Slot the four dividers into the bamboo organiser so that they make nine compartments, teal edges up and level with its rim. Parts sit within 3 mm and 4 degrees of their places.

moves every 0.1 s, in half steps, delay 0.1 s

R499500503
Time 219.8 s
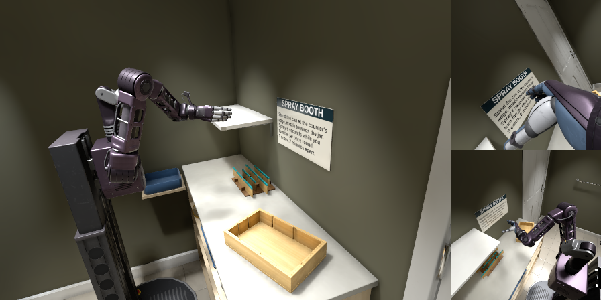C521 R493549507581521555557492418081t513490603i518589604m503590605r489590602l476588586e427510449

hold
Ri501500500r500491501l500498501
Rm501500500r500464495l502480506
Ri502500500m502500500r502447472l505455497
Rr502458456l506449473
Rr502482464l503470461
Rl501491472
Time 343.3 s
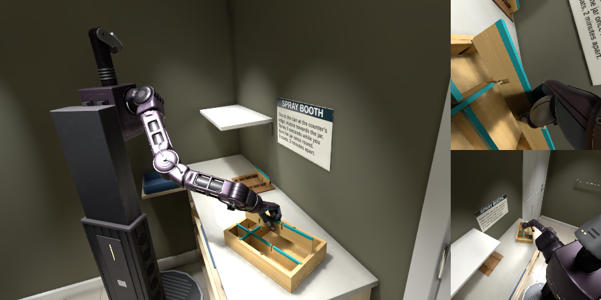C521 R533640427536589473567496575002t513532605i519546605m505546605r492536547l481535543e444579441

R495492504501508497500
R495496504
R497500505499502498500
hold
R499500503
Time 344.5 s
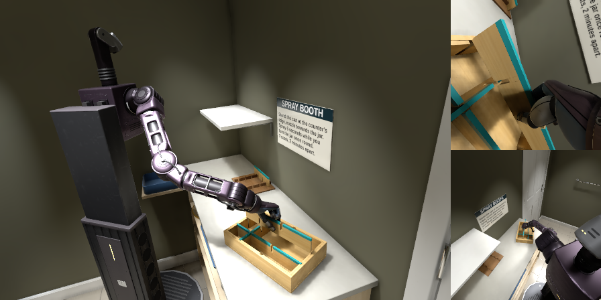C521 R533641427536589472569495572002t513532605i519546605m505546605r492536547l481535543e443580441

R497510503
R499510503
R499512503
R499512504
R497508505500502500500
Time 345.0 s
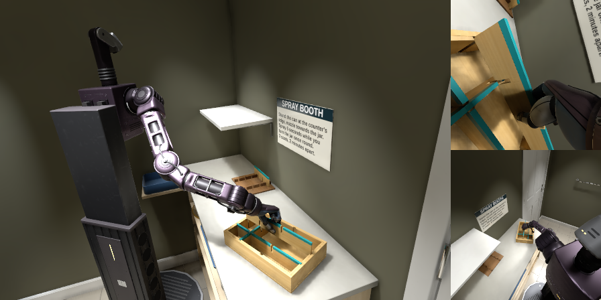C521 R533643427536589472569495572002t513532605i519546605m505546605r492536547l481535543e444581442

R497502503
hold
hold
R499512503501500502500
R499526503
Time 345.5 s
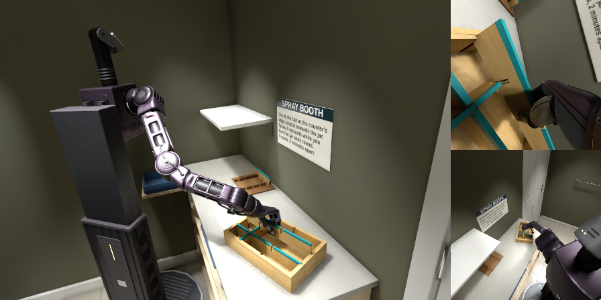C521 R533645427536589472570495571002t513532605i519546605m505546605r492536547l481535543e444582443

R499534503501500502500t501515494i499492497
R499532503
R499528503
R497522503
R497514503
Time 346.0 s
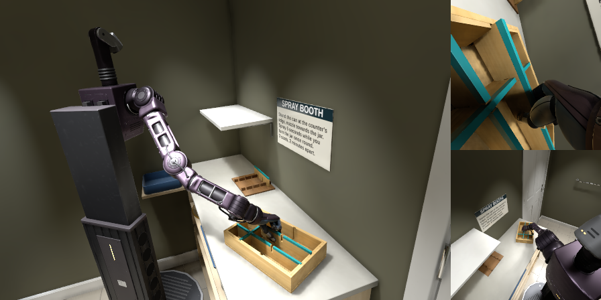C521 R533653427535590472570495571002t513532604i520546605m505546605r492536547l481535543e451583448

R497508503t501511496i498494498m500495498
Rt500504499i499498499m500498499
R497500503t500499500i500501500m500501500
Rt500497500i501503500m500503500
Rt500495500i501505500m500505500
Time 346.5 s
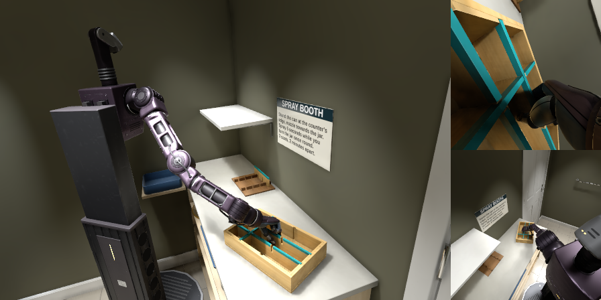C521 R533655427535590472570495572004t512531605i520547605m505547605r492536547l481535543e453583450

Rt500494500i500507500m500507500r500500501l501498502
Ri499504500m500505500r500498505l501497503
Rr500499504l500499503
Rl500499502
Rr500500502
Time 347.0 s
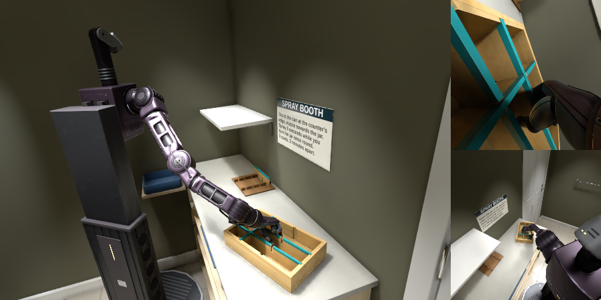C521 R532656427535590472570495571017t512525605i520554605m505554605r492534551l482533546e453583450

Rl500500501
Rr500500502l500500501
Rr500500502l500500501
Rr500500503l500500501
R499496503l501500501
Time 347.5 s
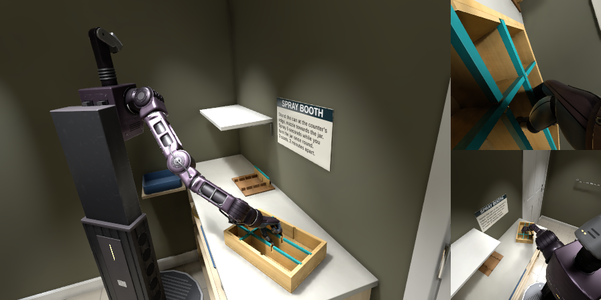C521 R532655427535590472570495572017t512525605i520554605m505554605r492534554l482533548e453583450

R499480503r500500503l501500501
R499460503l500500501
R499434509r500499500l500500501
R497416518500502500500r500500499l500500501
R498430542498504501500
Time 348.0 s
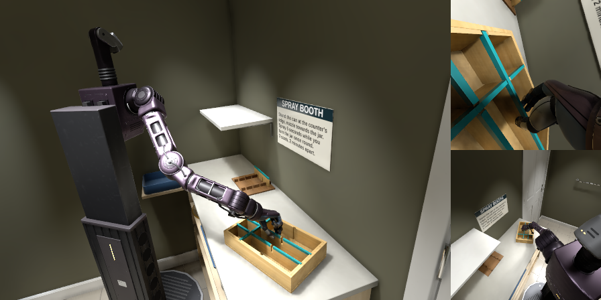C521 R533646428534590472570496571017t512525605i520554605m505554605r492534556l482533549e447582445

R498460570500508500500l500500501
R500484596500510500500
R501494613501512502500
R501498619501512502500
R501498619500512500500e495560564
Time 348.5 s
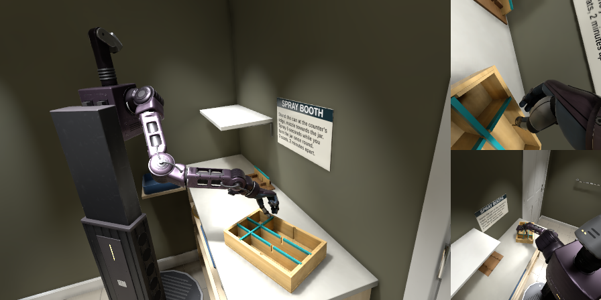C521 R533639448531590468575497566017t512525605i520554605m505554605r492534556l482533550e438582441

R501498619500512500500e499564578
R501498617500512500500e503558585
R501500617498512501500
R501500617498510501500
R501500617498510501500
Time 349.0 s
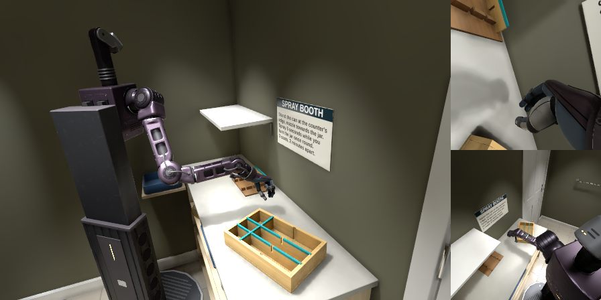C521 R533639478527590465582497557017t512525605i520554605m505554605r492534556l482533550e438597460

R501498617498510501500
R501498617498512501500
R501500617500512500500
R501500617500510500500
R500500615498510501500
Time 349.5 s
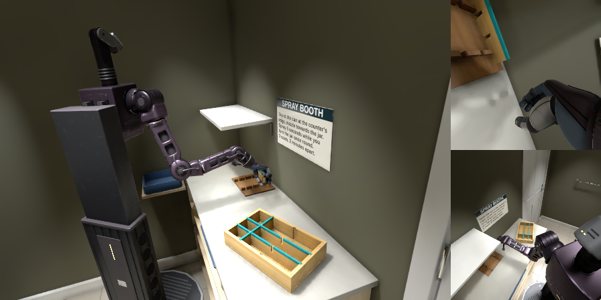C521 R533639508523589462587498549017t512525605i520554605m505554605r492534556l482533550e441603485

R501498617498510501500
R499498618499512503500
R499500618501512502500
R501500617500510500500
R501498611500510500500
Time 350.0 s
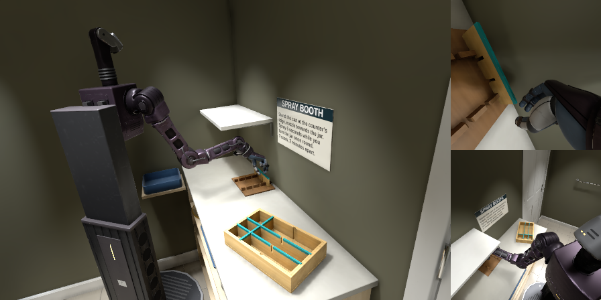C521 R534639538518589459592500540017t512525605i520554605m505554605r492534556l482533550e446601511

R500498602500510500500
R498500576500508500500
R498502547500506500500
R499504523
R499504509
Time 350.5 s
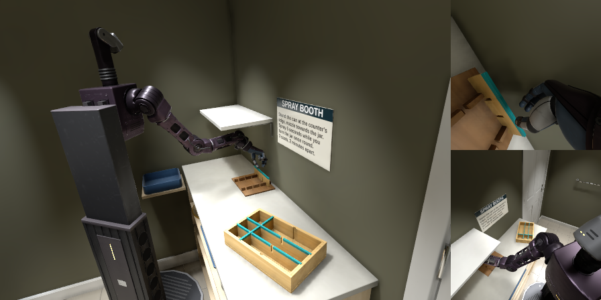C521 R534639558515589457594500533017t512525605i520554605m505554605r492534556l482533550e451592528

R497504503
R496504499
hold
R497502499
hold
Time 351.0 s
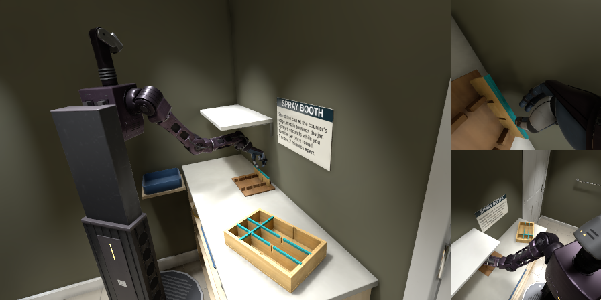C521 R534640559515589457594500533017t512525605i520554605m505554605r492534556l482533550e452591529

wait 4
R497498497
R496498495
hold
hold
hold
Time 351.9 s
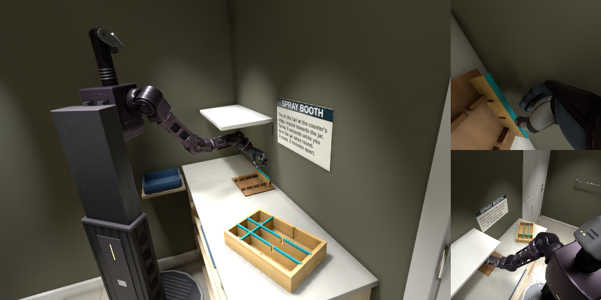C521 R534640558515589457594500533017t512525605i520554605m505554605r492534556l482533550e452591529

R499512498
R499526498500502500500
R499536498
R499538498t500506500i500495500m501495500
R497530499
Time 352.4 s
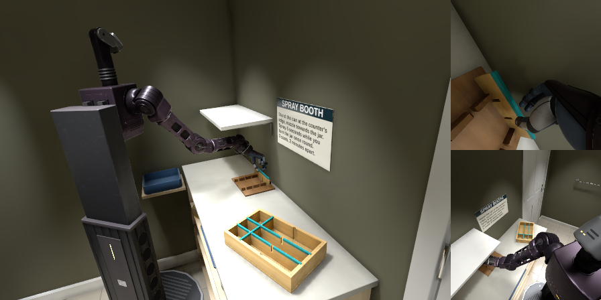C521 R534646558514589457595501532017t512525605i520553605m505554605r492534556l482533550e453590529

R498520501t500506500i500494500m500495500
R498510501t500505500i500494500m500495500
R497504499t500505500i500494500m500495500
R497502499t500501500i500499500m500494500
Rt501506497i499496498m500498498
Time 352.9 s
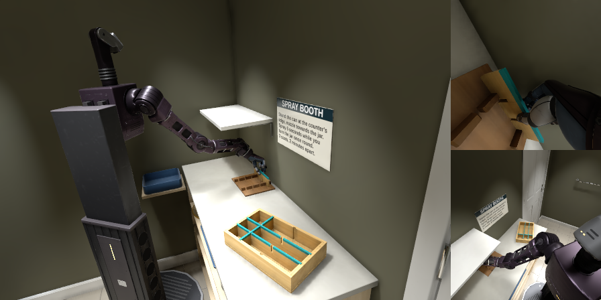C521 R534650558514589457595500532003t512531605i520547607m506547606r492534556l482533550e455589529

Rt502513495i498493497m499496497r500500498l500500498
Rt503518493i498492496m499494496l501500498
Rt502516494r500500497
R496486499l501501498
R496466499i499491497r500500498
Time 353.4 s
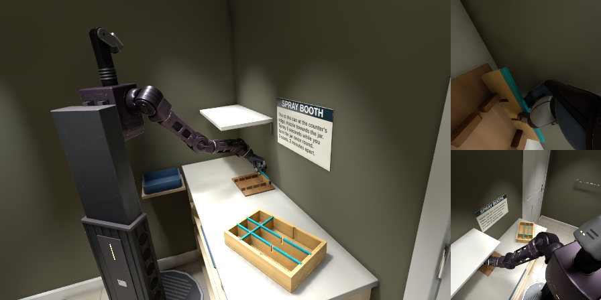C521 R534651558514589457595501532002t512533604i520546605m505547605r492534553l483533548e456589529

R497438499r500500498l500500498
R497416499
R495418491499494498500r500500498l500500498
R491442484499486498500
R488470468500476500500r500500498l500500498
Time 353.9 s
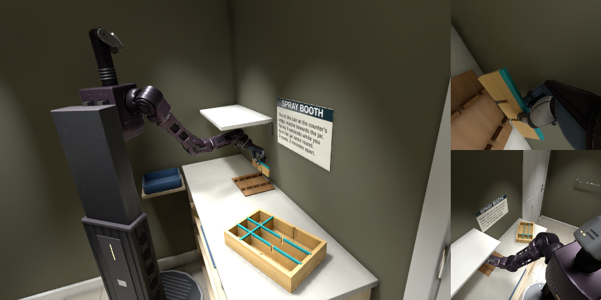C521 R534634557516589458594500535001t512532604i521546606m505547605r492534550l482533545e451592528

R485490452500468500500
R483498438499464498500
R480498435501462497500t503515494i497492497r499501499l500501499e488534395
R479498433501460497500e494526385
R480500435500460500500e495516389
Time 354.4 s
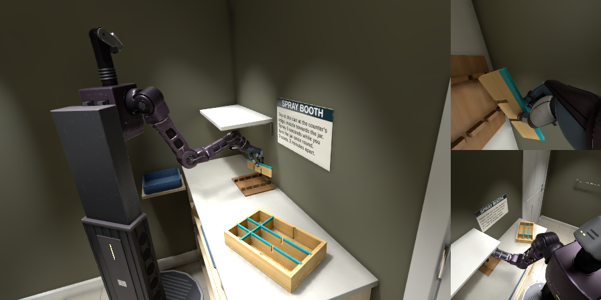C521 R530632544529589465579499561001t512533604i520546606m505547605r492534548l482534543e445601511

R480500435500462500500
R480500435502462499500r500501499l500501500
R480500435502462499500
R482500434500460500500
R482498434500460500500
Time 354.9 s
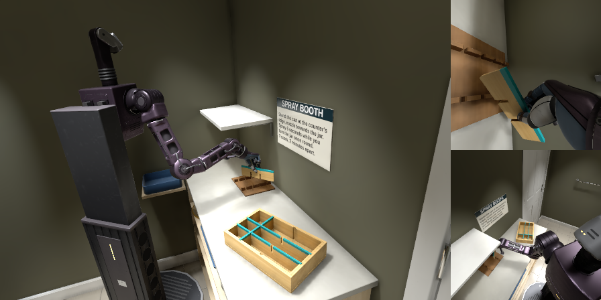C521 R526632528540589477553498585001t512533604i520546606m505547605r491536547l482535543e444602482

R481500437502462499500
R481500437502462499500
R481500437503462501500
R481500437501462502500e510440415
R482500436501462502500e506444431
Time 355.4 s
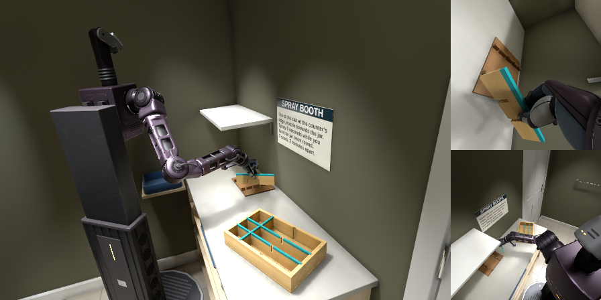C521 R522632511545589493521497598001t512533604i520546606m505547605r491536547l482535543e445591455

R482498436502460499500e501454448
R482500436502460499500e500462460
R481500439500460500500e501470470
R483500438501460502500
R484498442503462501500
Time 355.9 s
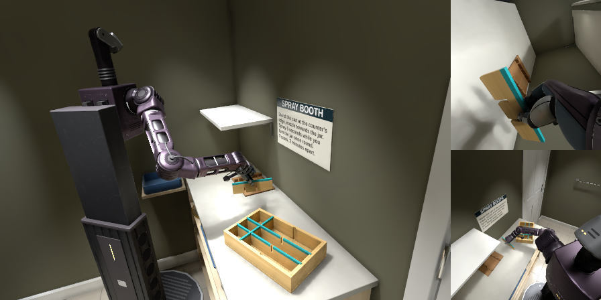C521 R517632495545589510486497599001t512533604i520546606m505547605r491536547l482535543e445580441

R485498444502462499500
R486500456500466500500
R491500469500474500500
R495498485500484500500
hold
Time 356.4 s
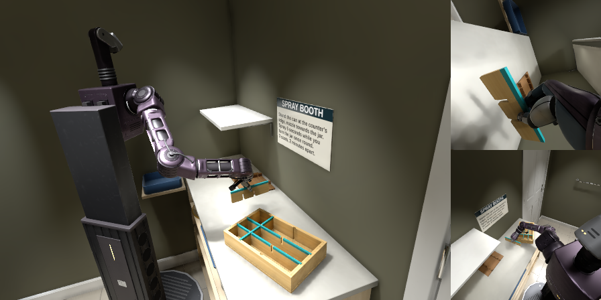C521 R514632483540589523458495591001t512533604i520546606m505547605r491536547l482535543e447576439

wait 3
R499500503
R499500504
R500500506
hold
hold
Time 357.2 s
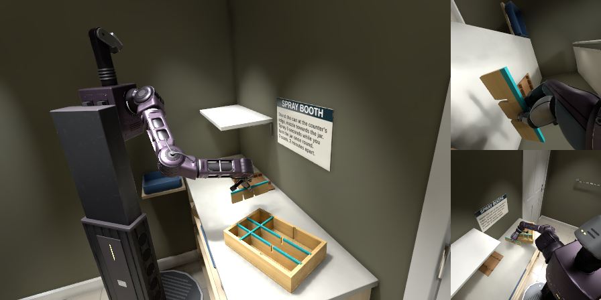C521 R514632483539589524457495590001t512533604i520546606m505547605r491536547l482535543e447576439

hold
B498499501
Rt502514495i498491496m500493496r500501499 B493497503
R498500501 B485494506
B476490509
B468486513
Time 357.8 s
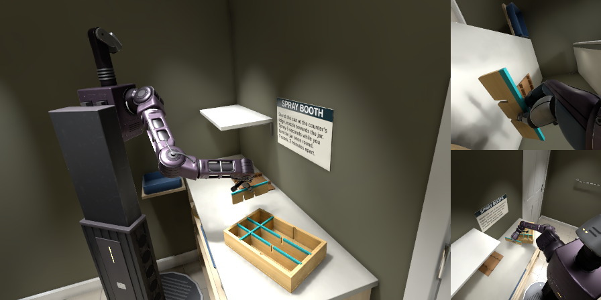C521 R515633481539589524456495590001t512532604i520546605m506547605r491536547l482535543e448576437

B462483516
B456481518
B451479520
B447477521
B443475523
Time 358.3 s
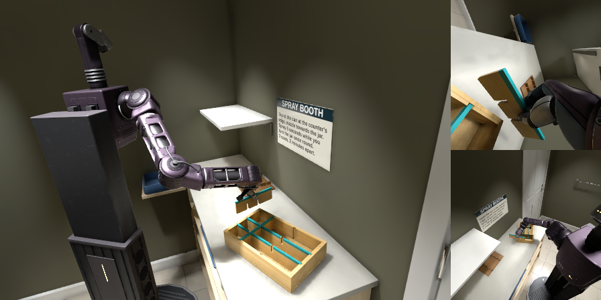C521 R518633464537589526450495587001t512532604i520545605m506547605r491536547l482535543e454576418

B440474524
B439473525
B440473525
B440474525
B442475524
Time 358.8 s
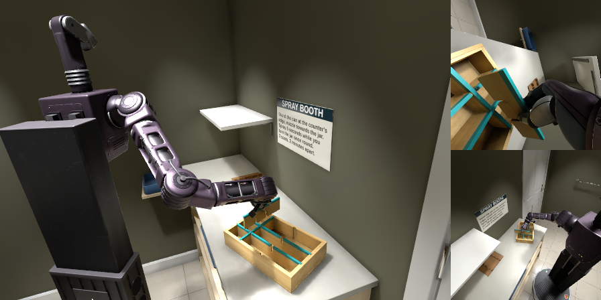C521 R524633441535589530442495581001t512532604i520545605m506547605r491536547l482535543e465576390

B445476522
Rt504515494 B449477521
B454480519
B459482517
B466486513
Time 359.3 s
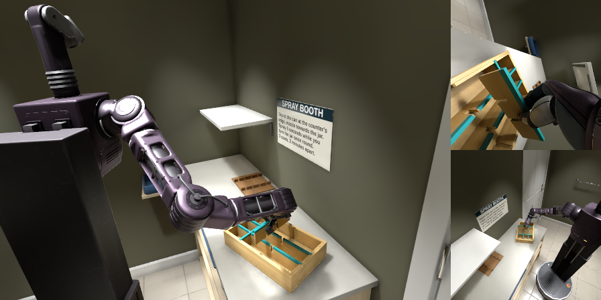C521 R531633423532589533436495577001t513533604i520546605m506547605r491536547l482535543e476576366

B473489511
B480492508
B489495505
hold
hold
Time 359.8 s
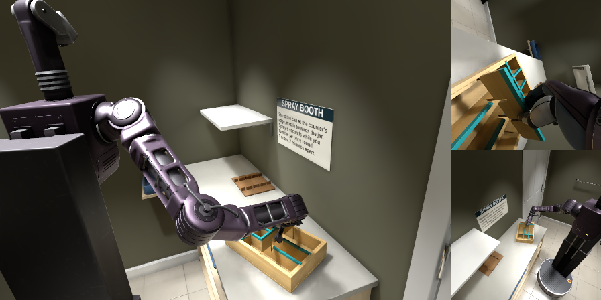C521 R534633416531589534433495574001t513533604i520546605m506547605r491536547l482535543e482576355

hold
hold
hold
hold
hold
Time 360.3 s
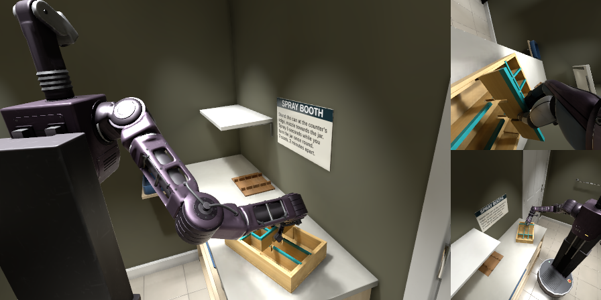C521 R534633416531589534433495574001t513533604i520546605m506547605r491536547l482535543e482576356

hold
R499502509497502499500
R499508511
R499510509497502499500
R497508505
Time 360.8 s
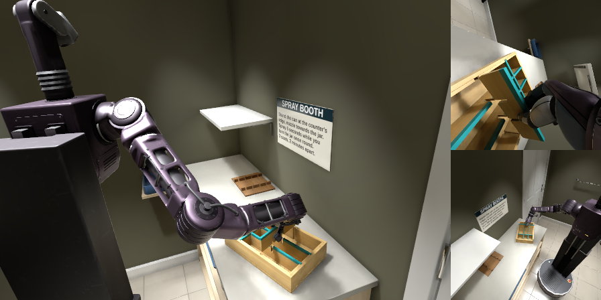C521 R534634417532589532434496575001t513533604i520546605m506547605r491536547l482535543e482576356

R497506503
hold
R499502503
hold
Rt502514495i499492497m498492496
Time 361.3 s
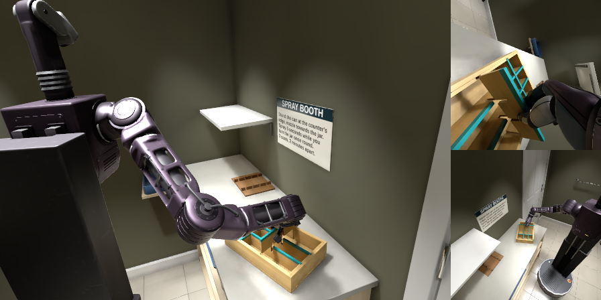C521 R534635417532589532435497576001t513533604i520546605m506547605r491536547l482535543e482577357

hold
hold
R497500503
R497502503
R497506503501500502500
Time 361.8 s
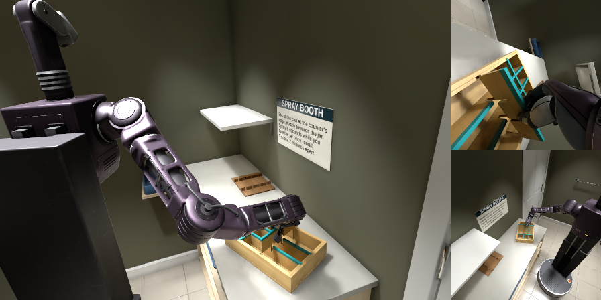C521 R534635418532589532434497575002t512532604i521546605m504546605r491536547l482535543e482577357

R497508503
R499510503500500500500
R499512503
R498514501
R498514501
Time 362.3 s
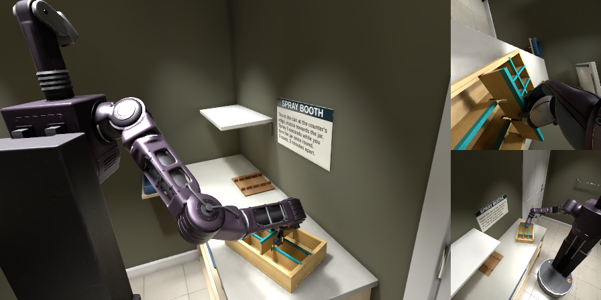C521 R534638418531589532434496575002t512532604i521546605m504546605r491536547l482535543e482578358

R497510503
R497504503
hold
R498498501
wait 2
R498512501501500497500
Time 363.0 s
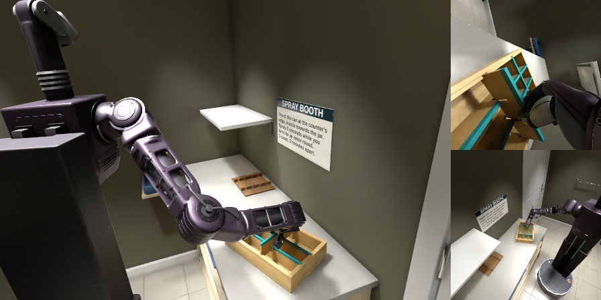C521 R534640418532589532434496575002t512532604i521546605m504546605r491536547l482535543e482579359

R498526501
R496534501
R496534501499500498500i497491497m501493497
R499528503
R499522503
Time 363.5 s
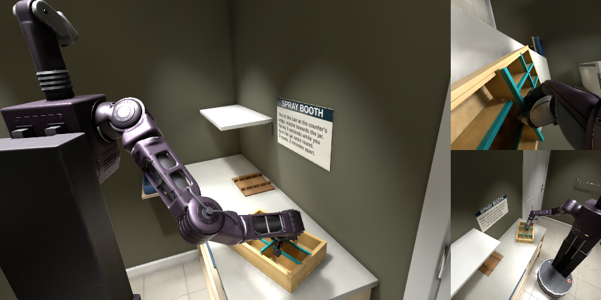C521 R534647418533589533434496575002t512532604i521546606m505546605r491536547l482535543e481582362

R499516503
R498510501t502511496i498494497m499495497
R498504501t500504499i499498499m500498499
Rt500499500i500501500m500501500
Rt500497500i500503500m500503500
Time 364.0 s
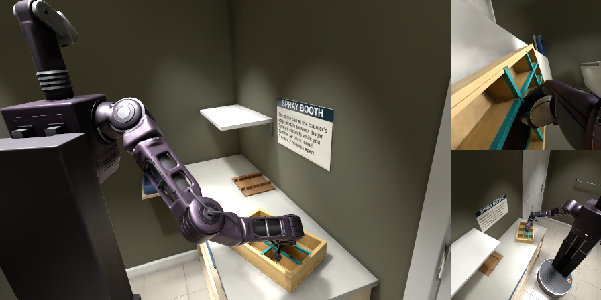C521 R534650418533589533434497575003t512532605i520546606m506547605r491536547l482535543e482584365

Rt500495500i500505500m500505500
Rt500493500i500508500m500507500r500498503l501498502
Rt500496500i500505500m500504500r500499503l500499502
Rm499502500r500498506l500499505
Rr500500504l500499504
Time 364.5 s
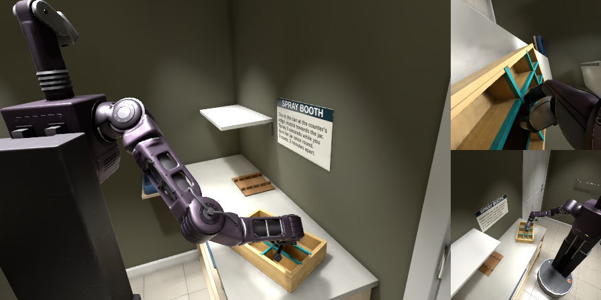C521 R534650418533589533434497575017t512525605i520554606m506554605r492535549l482534545e482584365

Rr500500502l500500503
Rr500500502
Rl501500501
hold
Rr500500501
R497488503l500500501
R497468503r500500501
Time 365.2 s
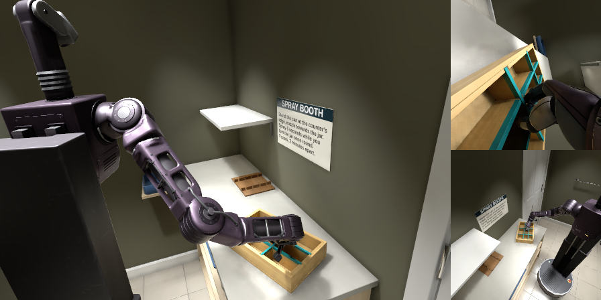C521 R534650418533589533434497575017t512525605i520554606m505554605r492534555l482533549e482584365

R494440500
R487414498
R476398497t500489500i500511500m500511500
R463394497t500488500i500512500m500512500e486450440
R455406495
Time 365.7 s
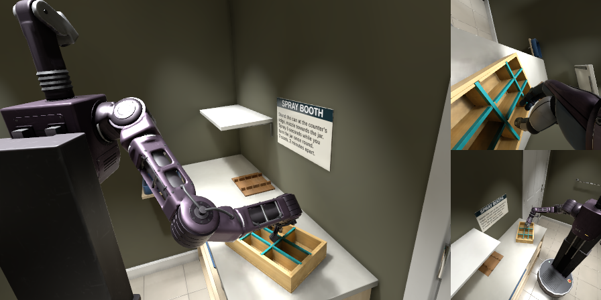C521 R531631417533589532435497576028t512520605i520560606m505560605r492534555l482533550e480577355

R450428494e469480459
R450454494e459504475
R452480494e459510481
R452496494
R450500494
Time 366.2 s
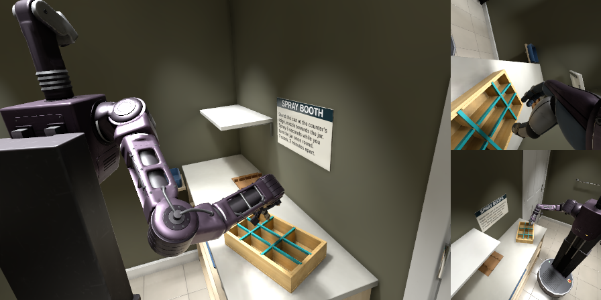C521 R519618415533589532435497576040t512513605i520566606m505566605r492534555l482533550e471572344

R450500494
R450500494
R452500494e457510490
R454500493
R463500497
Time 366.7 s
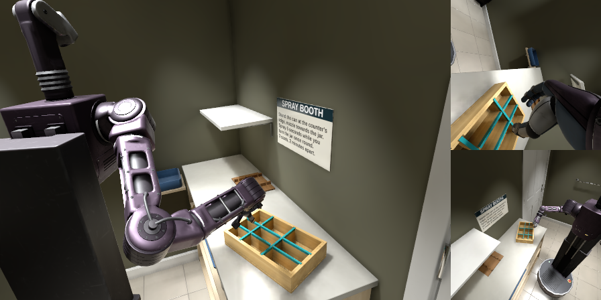C521 R507618413533589533435497576041t512513605i520566606m505566605r492534555l482533550e461573340

R475500499
R485500500
hold
R496500501
hold
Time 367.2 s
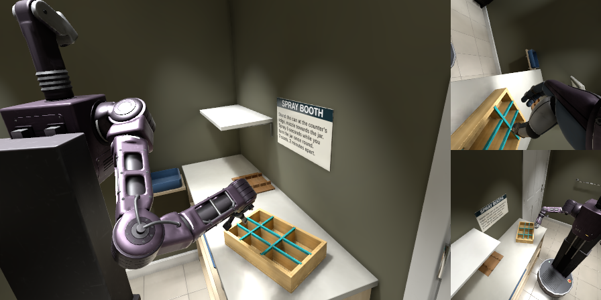C521 R502618412533589533434497575041t512513605i520566606m505566605r492534555l482533550e456573339

hold
hold
hold
hold
hold
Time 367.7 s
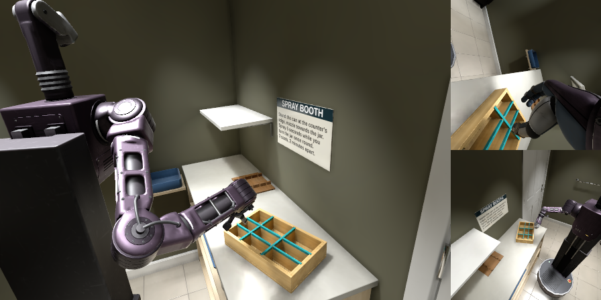C521 R502618412533589533434497575041t512513605i520566606m505566605r492534555l482533550e456573339

hold
hold
hold
hold
hold
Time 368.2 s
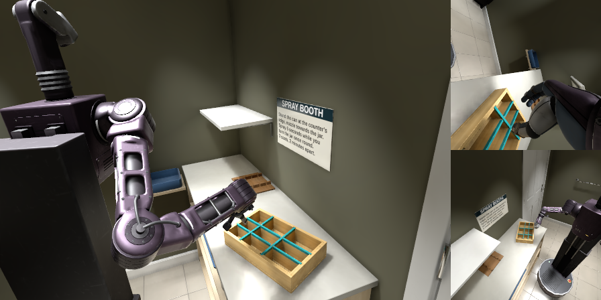C521 R502618412533589533434497575041t512513605i520566606m505566605r492534555l482533550e456573339

done
